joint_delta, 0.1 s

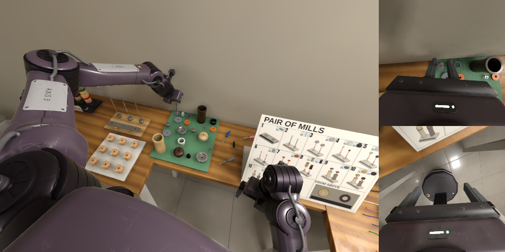R joints -2 1 -29 117 0 -114 29, 371 -56 90, 0 0 -100, 0 -100 0, 110. L joints 95 63 -121 77 -33 -6 -66, 639 466 114, 55 8 -83, 14 -99 0, 26. Torso joints 789. Base. Head 33 49. Camera 121 46 676, 54 36 -76, 55 -84 0

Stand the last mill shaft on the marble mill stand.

R501500500500500499500500 L491500506495503500497500 B500500500
